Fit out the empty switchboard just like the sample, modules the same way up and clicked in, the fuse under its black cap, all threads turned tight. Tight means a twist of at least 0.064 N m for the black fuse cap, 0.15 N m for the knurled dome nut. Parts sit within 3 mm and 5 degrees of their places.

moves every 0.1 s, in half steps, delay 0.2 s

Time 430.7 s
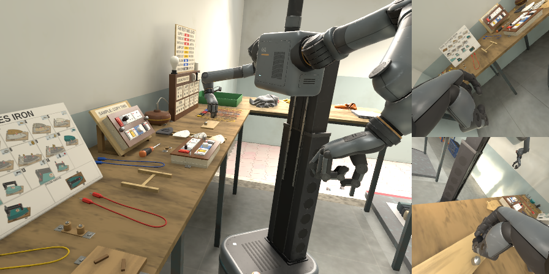C517 R515590676498600502528502404011t517531623i524558625m506559625r487541560e584515671 L575564385500600501595501468011t517473608i526434609m506456575r487460567e631466437

R399468411500456500500e396498511
R397486399500452500500t501516495r500501498e381498503
R404496395499452499500e376500492
R415498396499450501500
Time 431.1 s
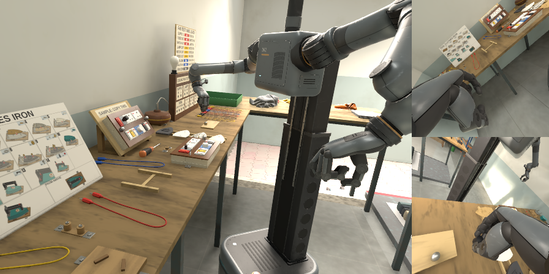C517 R497580659498600501554502416011t517530623i524557625m506559625r487541558e570513674 L575563385500600501595501468011t517473608i526434609m506456575r487460567e631466437

R421498396499450501500r500502499e381506468
R429500394499450501500e381500460
R437500393499450501500e394502453
R446500394499450501500e402500446
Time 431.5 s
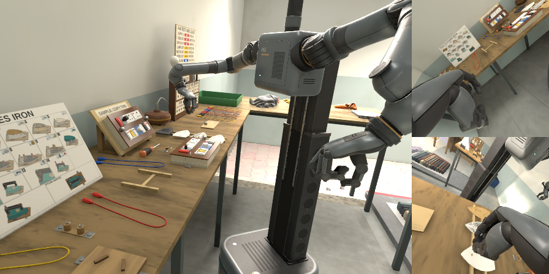C517 R478579635499600500582501443011t517531623i524557625m506559625r486542556e542513669 L575563385500600501595501468011t517473608i526434609m506456575r487460567e631466437

R454498393499450501500e408494441
R464498392499450501500e416494436
R473498391499450501500e424494432
R482498392499450501500e429488429
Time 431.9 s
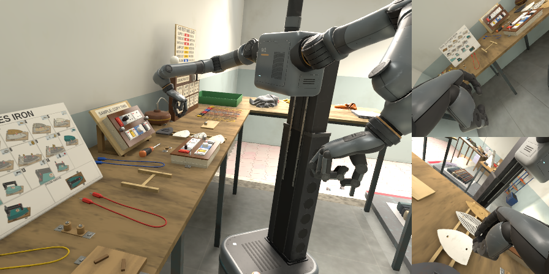C517 R467580611499600500598501478011t517531623i524557625m506559625r486543556e519513657 L575563385500600501595500468011t517473608i526434609m506456575r487460567e631466437

R489500391500452503500e434484425
R498500391500452503500e441484421
R506500391499450501500e448478420
R517500392500450500500e451468414
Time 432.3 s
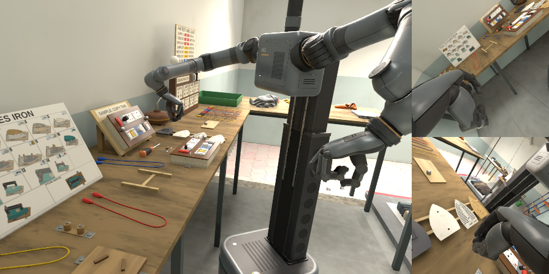C517 R464580587498600499599502516011t517531623i524557625m506559625r486543556e503511641 L575564385500600501595501468011t517473608i526434609m506456575r487460567e631466437

R524498391500450500500e458468410
R533498391500450500500e469480407
R540500390500450500500e477482404
R549504390499450501500t503515495i499492497m500492496e484488400
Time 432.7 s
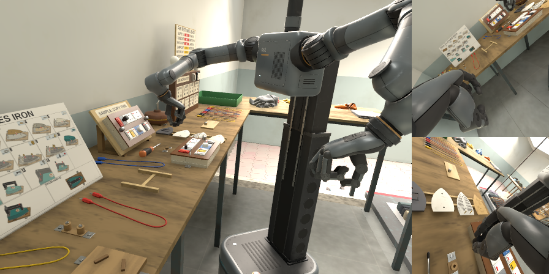C517 R468579562499600499585502553011t516531623i524557625m506559625r486543556e492505621 L575563385500600501595501468011t517473608i526434609m506456575r487460567e631466437

R554510396497454500500e492488399
R550524413499462499500e502500414
R541532435500470500500e509514430
R524530464499482501500
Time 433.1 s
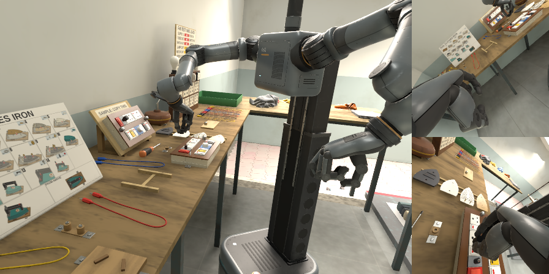C517 R479581539499600498560502580011t517531623i524557625m506558624r486543556e488502599 L575564385500600501595501468011t517473608i526434609m506456575r487460567e631466437

R509522486
R503512497
hold
hold
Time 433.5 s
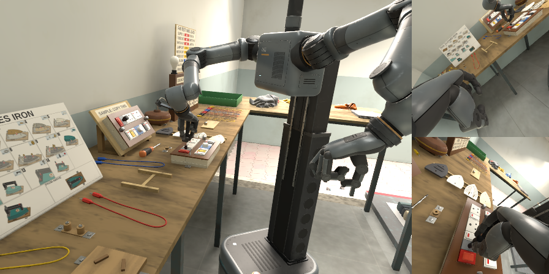C517 R484587531499600498551502586011t518531623i524558625m506558624r486543556e490505588 L575564385500600501595501468011t517473608i526434609m506456575r487460567e631466437

hold
hold
R500500500500498500500e504520507
Re509542513
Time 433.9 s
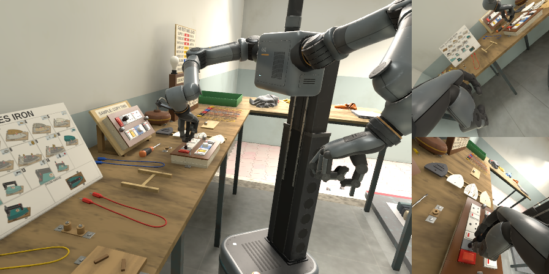C517 R484587531499600498551502586011t518531623i524558625m506558624r486543556e490506588 L575564385500600501595501468011t517473608i526434609m506456575r487460567e631466437

Re514552515
Re514548512
Rt501515496m500493497
hold
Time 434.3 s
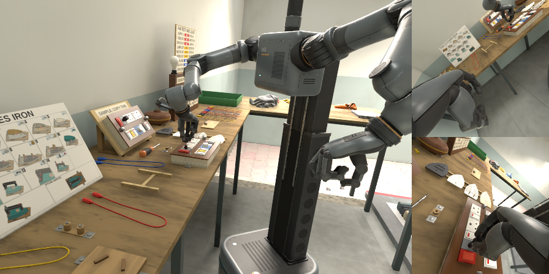C517 R484587532499600498551502586011t518531623i524558625m506558624r486543556e492513591 L575563385500600501595501468011t517473608i526434609m506456575r487460567e631466437

hold
hold
R500502500504500496500
R500506500507500493500
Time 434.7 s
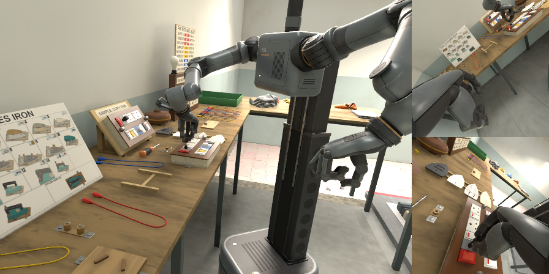C517 R484587531499600498551502586011t517530623i524557625m506558625r486543556e493516591 L575564385500600501595501468011t517473608i526434609m506456575r487460567e631466437

Re499492484
R500502500503502497500
Re498490491
R500500500
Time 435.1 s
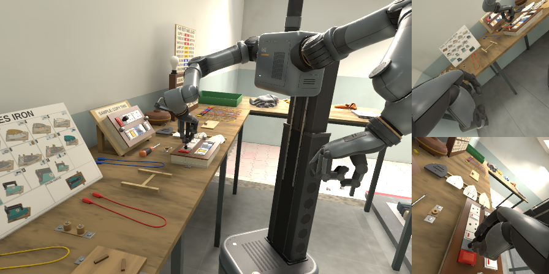C517 R484588531502600502551497586011t517530623i524557625m506558625r486543556e493516589 L575563385500600501595501468011t517473608i526434609m506456575r487460567e631466437

R499504501
R500508500e497492494
R500512500
R500512500
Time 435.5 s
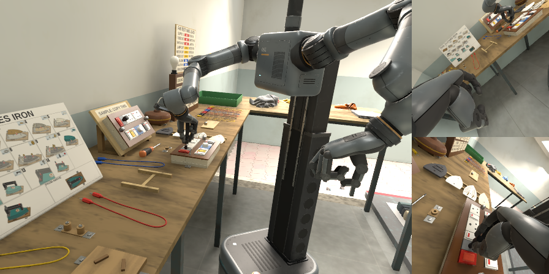C517 R484589532503600502551496586011t517530623i524557625m506558625r486543556e493515587 L575564385500600501595501468011t517473608i526434609m506456575r487460567e631466437

R501512501
R500508500500504500500
R500506500500532500500
R500508503500564500500
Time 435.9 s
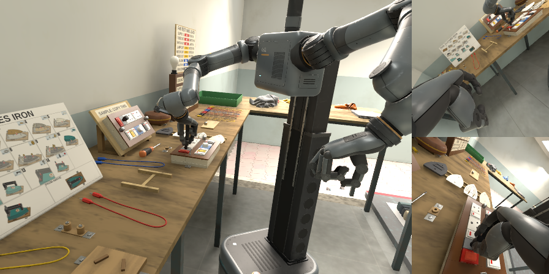C517 R484591531503600502551497586011t517530623i524557625m506558625r486543556e493514586 L575563385500600501595501468011t517473608i526434609m506456575r487460567e631466437

R500510503500590500500
R500510503500604500500e499512558
R501510504501610499500e500510574
R501512504501612499500e505512591
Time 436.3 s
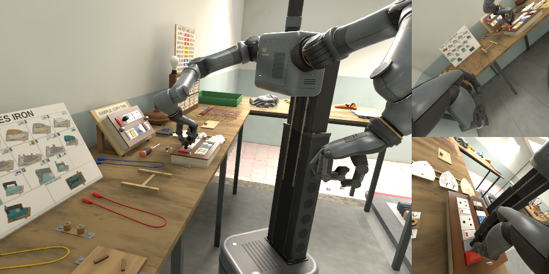C517 R484592531503600500588497548011t515531623i524557624m506559625r486543556e493517591 L576564385500600501595501468011t517473608i526434609m506456575r487460567e631466437

R503510503499612499500
R503504500499612499500
R503504500500610500500
R501504501500610500500e530490600
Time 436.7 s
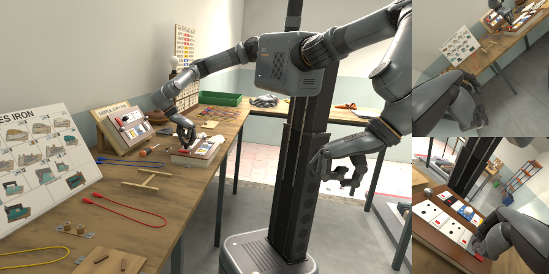C517 R484592531503600497594497467011t516530623i524557624m506559625r486543556e494519610 L575564385500600501595501468011t517473608i526434609m506456575r487460567e631466437

R501506501500602500500
R501506501500594500500
R501506501497588500500e546524561
R500506500497584500500
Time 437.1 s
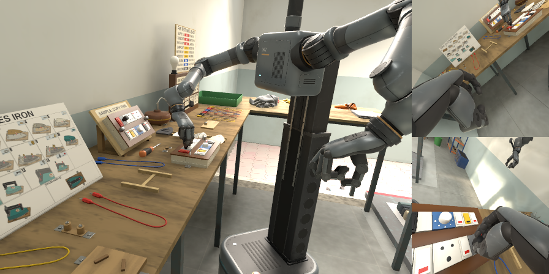C517 R484592531500600496543497410011t516531623i524557624m506559624r486543556e499517631 L576563385500600501595501468011t517473608i526434609m506456575r487460567e631466437

R501504499500582500500e564570534
R501504499500586500500
R501504499499594501500
R500504500500600503500
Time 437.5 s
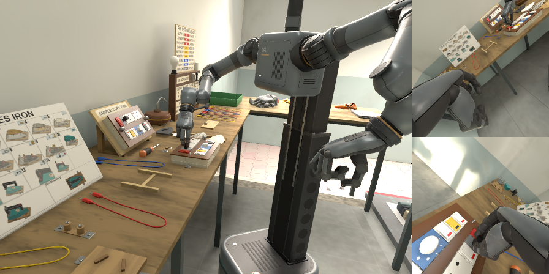C517 R484592531498600496481496402011t516531623i524557624m506559624r486543556e510526641 L575563385500600501595501468011t517473608i526434609m506456575r487460567e631466437

R500504500500606503500
R499506501501612501500
R499504501501612501500
R499504501501612501500e547558389
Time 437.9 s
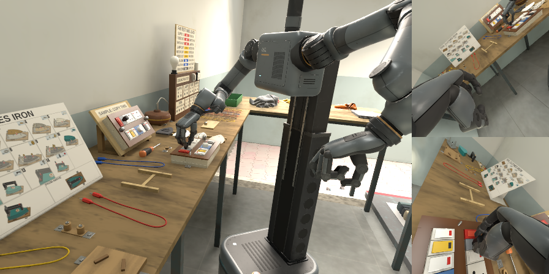C517 R484592531496600497418495443011t516531623i524557624m506559625r486543556e528548636 L575563385500600501595501468011t517473608i526434609m506456575r487460567e631466437

R499504501501612501500
R499504501503604500500e523524384
R500504503503590500500e508508400
R500504503503564500500
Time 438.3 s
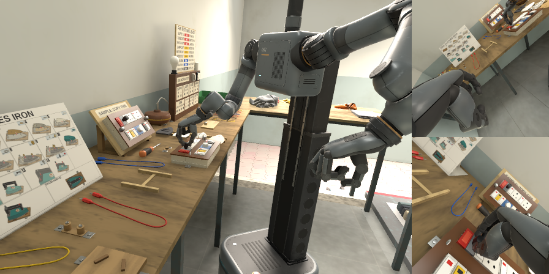C517 R483592531495600500403496523011t517531623i524557625m506559625r486543556e540561612 L575563385500600501595501468011t517473608i526434609m506456575r487460567e631466437

R501504501501530501500
Rt503515496
hold
hold
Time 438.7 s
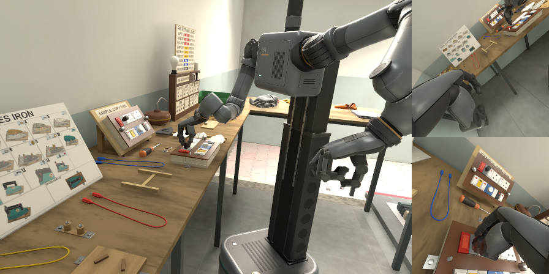C517 R483593531496600502418495558011t517531623i524557625m506559625r486543556e542562597 L575564385500600501595501468011t517473608i526434609m506456575r487460567e631466437

R500504503499496496500t501508498i500496499m500496499
R501502504495492494500t499500500i500499500m500499500
R503500503496490496500t499499500i500501500m500501500
R501500501499484499500t499498500i500501500m500502500
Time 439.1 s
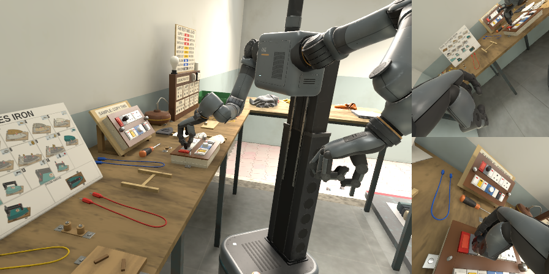C517 R483593531497600501417497556011t517531623i524558625m506559625r486543556e542562598 L575564385500600501595501468011t517473608i526434609m506456575r487460567e631466437

R501500501499462499500t500498500i500502500m500502500
R501500501499436499500t500497500i500502500m500503500e481492574
R501500501500414500500t500497499i500503499m500504499
R501500501500402500500t500498500i500503499
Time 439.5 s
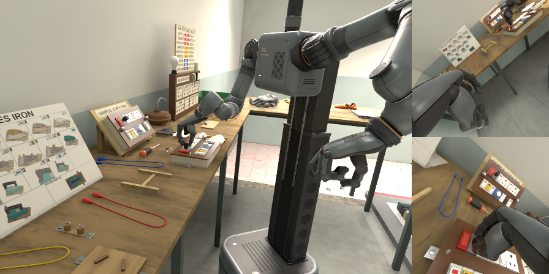C517 R483592531499600499406499535016t517528624i525561625m506561625r486543556e541562603 L575564385500600501595501468011t517473608i526434609m506456575r487460567e631466437

R501500501500396500500t500501500m500502500e462454606
R503498500499394499500i500501500
R503496500499394499500i500502500m500501500r500499503
R500496500499394499500m500501500r500499505e433414569
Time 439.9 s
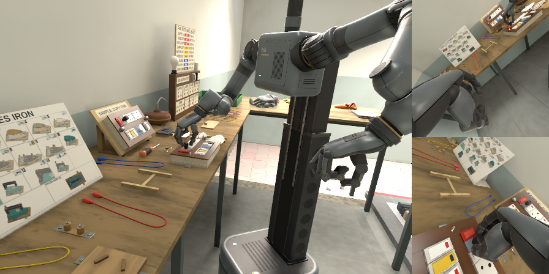C517 R484592531498600500408498462021t517526623i525564624m506565624r486543556e534556625 L575563385500600501595501468011t517473608i526434609m506456575r487460567e631466437

R499498501499394499500r500499505
R499498501497396497500r500499505
R497498503497402497500r500499505
R496496501499408499500r500499504
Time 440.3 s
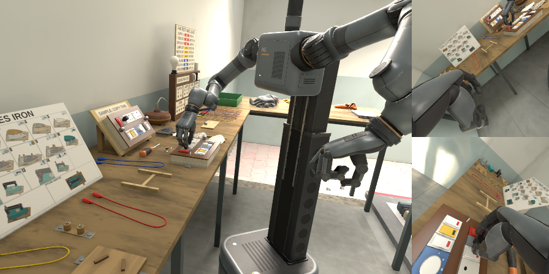C517 R485592531498600500465499406021t517528623i525566624m506566624r487542561e520538640 L575563385500600501595501468011t517473608i526434609m506456575r487460567e631466437

R496496501500408497500r500499503
R497496500500406497500r500499502
R499494499499402499500
R499494499500396497500
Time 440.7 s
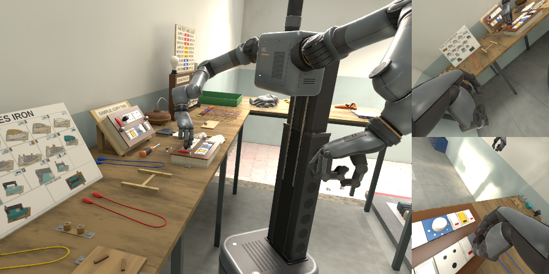C517 R484592532498600499535500406021t517528623i525566624m506566624r487541566e504520636 L575563385500600501595501468011t517473608i526434609m506456575r487460567e631466437

R500496500501394499500
R500498497501394499500
R500498497501400499500
R499500499501414499500
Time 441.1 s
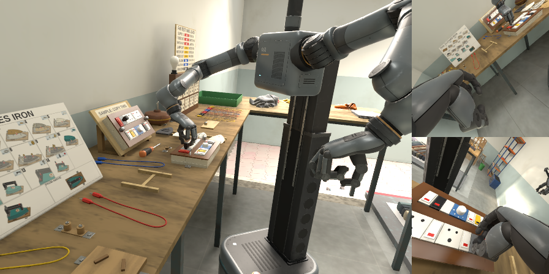C517 R484592532498600498591501458021t517528623i525566624m506566624r487540566e496520620 L575563385500600501595501468011t517473608i526434609m506456575r487460567e631466437

R500500500503440500500
R500500500503472500500
hold
hold
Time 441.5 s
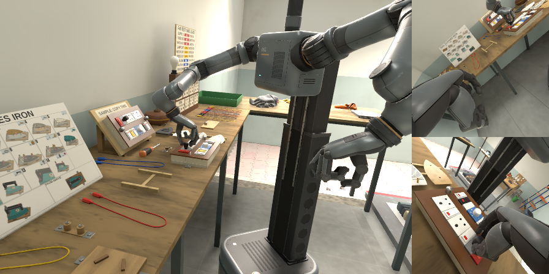C517 R484593532499600498599501511022t517527624i525566624m506566624r487540566e494520604 L575564385500600501595501468011t517473608i526434609m506456575r487460567e631466437

hold
R500500500500502500500t500505500i500496500m500495500
R501500499501506499500
R501500499501506499500t500502500m500495500
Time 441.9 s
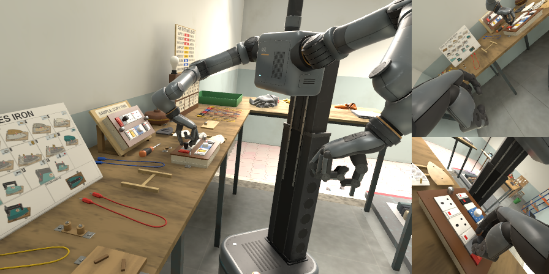C517 R484593532499600499599501512021t517527624i525566624m506566624r487540566e494520602 L575563385500600501595501468011t517473608i526434609m506456575r487460567e631466437

R500500500500506500500t500499500i500496500m500495500
R501500501500508500500i500496500m500495500
R501500501500508500500i500496500m500499500
R500500500500506500500i500496500
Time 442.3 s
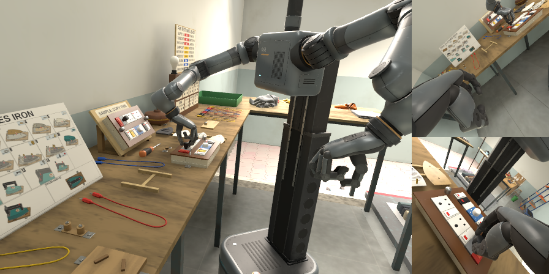C517 R484593532500600499600500507015t517528624i525561624m506560625r487540566e494520603 L575564385500600501595501468011t517473608i526434609m506456575r487460567e631466437

R500500500500510500500t500503499i500501500m500499499e498494510
R500500500500536500500t501510498i500498499m500495498r500500499e500496530
R500500500500564500500t501515496i500496498m500493497r500500497
R500500500499584501500i499494498
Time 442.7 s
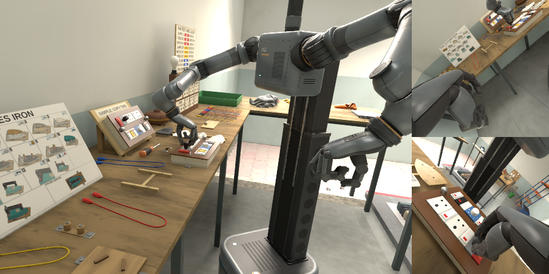C517 R484593531499600499600501497015t516527624i525559625m506559625r487540566e494520604 L575564385500600501595501468011t517473608i526434609m506456575r487460567e631466437

R501500501499598501500t501514496i499493497m500493497r500500497
R501500501500604500500t502515496i499492497m500492497r500500497e526496593
R501500501500604500500t502516495i499492497m500491496r500500497
R500500500500600500500r500500497
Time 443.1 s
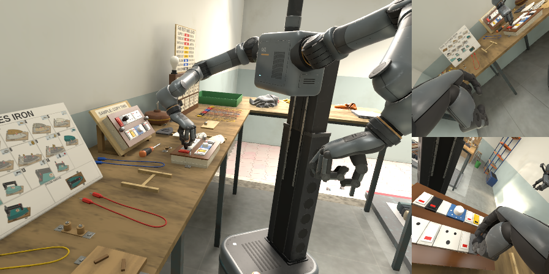C517 R484593531499600499577501436011t516530623i525558624m506558624r487540563e497521620 L575564385500600501595501468011t517473608i526434609m506456575r487460567e631466437

R501500501499594501500t502516495r500500497e547524563
R503500500499590501500e560550551
R503500500499590501500
R501500499499594501500r500501498
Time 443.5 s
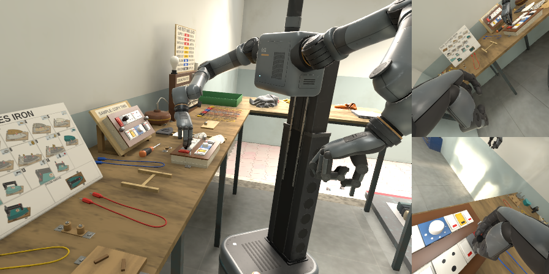C517 R484592531499600500513500401011t517531623i525558624m506558624r487540559e504522636 L575564385500600501595501468011t517473608i526434609m506456575r487460567e631466437

R501500499500600500500
R501500499501604501500
R501500499501606501500r500501499
R501500499501606501500
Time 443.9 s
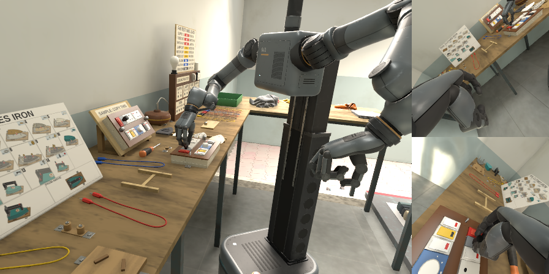C517 R484592531500600499444499417011t517531623i525558624m506558624r487541557e519538640 L575563385500600501595501468011t517473608i526434609m506456575r487460567e631466437

R500500500501606501500
R500500500503606500500
R500500500503606500500
R501500501504600502500e526526389
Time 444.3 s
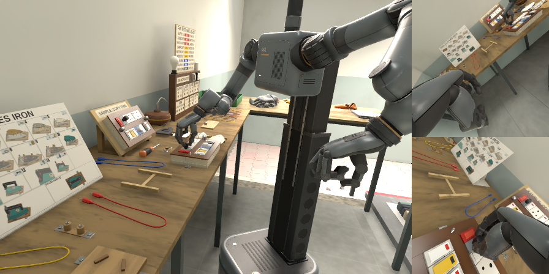C517 R484593531500600498401499484011t517531623i525558624m506558624r487542557e534556625 L575563385500600501595501468011t517473608i526434609m506456575r487460567e631466437

R503500500503588500500e507510407
R503500500503564500500
R503498500503530500500
hold
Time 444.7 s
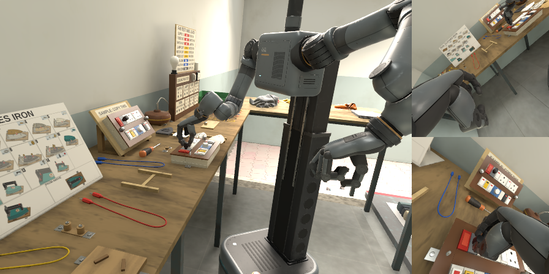C517 R483593532499600498414500551011t517531623i525559624m506558624r487542557e540562603 L575564385500600501595501468011t517473608i526434609m506456575r487460567e631466437

hold
R501498501501496499500t501509498i500495499m500495498r500501500
R501498501500494500500t500501500i500499500m500499500r500501500
R501496501501492501500t500499500i500501500m500501500r500499500
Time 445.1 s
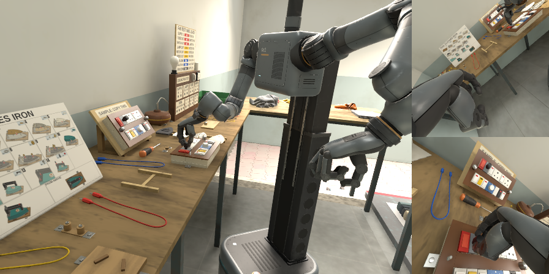C517 R483593532499600499418500557011t517531623i525559624m506558624r487542557e540562599 L575563385500600501595501468011t517473608i526434609m506456575r487460567e631466437

R501496501500484500500t500499500i500501500m500502500r500499500
R500498500500462500500t499498499i500502499m500502499
R500498500500436500500t500498500i500502500m500503500e479488571
R501498501500414500500t500497500i500503500m500503500
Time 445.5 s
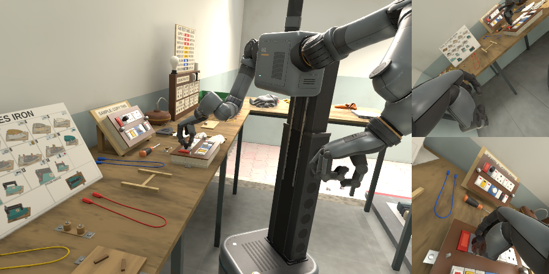C517 R483592532499600500412499548015t517528624i525561625m506560625r487542557e540562601 L575564385500600501595501468011t517473608i526434609m506456575r487460567e631466437

R501500501499402499500t500498500i500502500m500503500
R503500500499396499500t499500500i500502500m500504500r500499503e462454606
R501498499499394499500t500501500i500502500r500499505
R500498500499394499500r500499505
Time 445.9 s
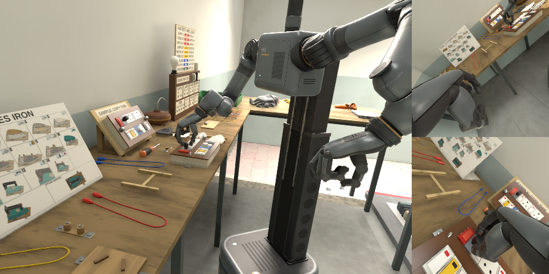C517 R484592531498600500402498483021t517526623i525563624m506563624r487542557e535558620 L575563385500600501595501468011t517473608i526434609m506456575r487460567e631466437

R501498501499394499500t500501500i500502500r500499506e438414568
R500500503499394499500r500500505
R499498501497396497500r500500504
R497498503499404496500
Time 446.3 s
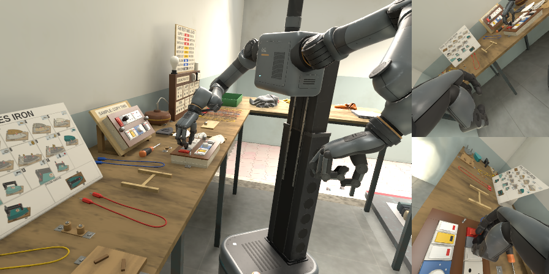C517 R485592531498600500445499416022t517527623i525565624m506566625r487540563e523542638 L575563385500600501595501468011t517473608i526434609m506456575r487460567e631466437

R497498503500410497500r500500501
R496498501499412499500r500500501
R497496500499410499500
R500496500500406497500
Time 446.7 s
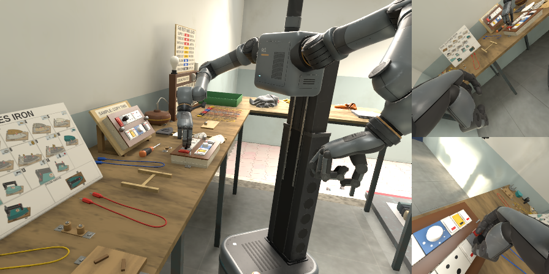C517 R485592532498600500515500401022t517527623i525566624m506566625r487540566e506522638 L575563385500600501595501468011t517473608i526434609m506456575r487460567e631466437

R499496499500400497500
R500498497500394497500
R500498497501394499500
R499498499503400497500
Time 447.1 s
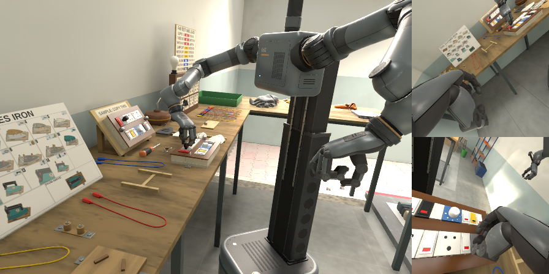C517 R484592532498600499577501436022t517527623i525566624m506566625r487540567e498518625 L575563385500600501595501468011t517473608i526434609m506456575r487460567e631466437

R500500500503410497500
R500500500501432499500e491492435
R500500500503466500500
hold
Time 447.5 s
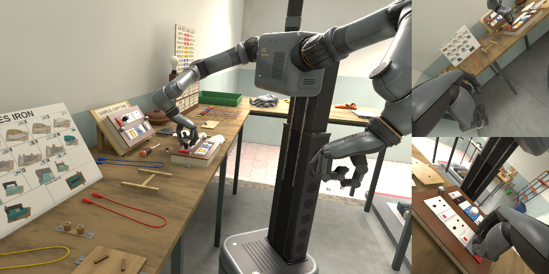C517 R484593532499600498600501502022t517527623i525566624m506566625r487540567e494519606 L575564385500600501595501468011t517473608i526434609m506456575r487460567e631466437

R500500500
R500498500500500500500
Rt500504500i500497500m500495500
R500500500500502500500i500496500
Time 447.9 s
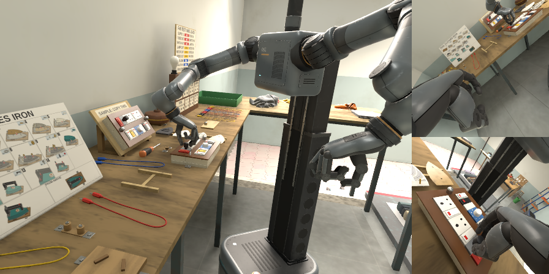C517 R484593532499600499599501511022t517527623i525566624m506566625r487540567e493518602 L575563385500600501595501468011t517473608i526434609m506456575r487460567e631466437

R501500499499504499500t500504500m500495500
R501500499499506499500t500499500i500496500m500495500
R501500501500506500500i500496500m500495500
R501500501500506500500i500496500m500497500
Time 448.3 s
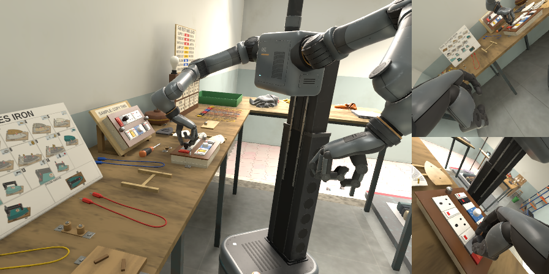C517 R484593531500600499600500509016t517529624i525562624m506561625r487540567e493518602 L575564385500600501595501468011t517473608i526434609m506456575r487460567e631466437

R500500500500506500500i500496500m500500499
R500500500500506500500i500495500
R499502501500518500500t501507499i500499500m500496499
R499502501500544500500t501513497i500497498m500493498r500500497
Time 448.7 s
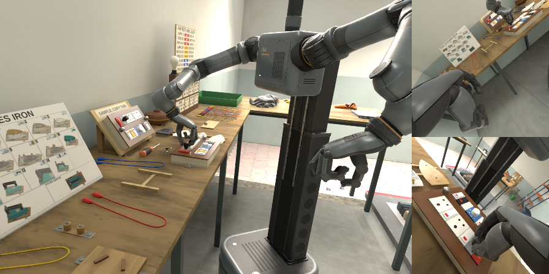C517 R485593531500600499600500504015t516527624i525559625m506559625r487540567e493519603 L575564385500600501595501468011t517473608i526434609m506456575r487460567e631466437

R500500500500570500500t502516496i500495497m500492497
R500500500501590501500t502516495i499493497m500492496r500500497e514500580
R501500501501602501500t502517495i499492497m500491496r500500497
R501500501499604501500r500500497
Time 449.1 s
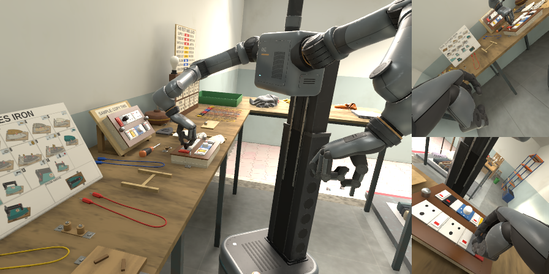C517 R484593531499600499594500465012t517529623i525559624m506558625r487540564e495520611 L575564385500600501595501468011t517473608i526434609m506456575r487460567e631466437

R501502501499602501500r500500497
R501502501500598500500r500500497
R501502501500594500500e546526559
R503502500499590501500t501516495r500501497
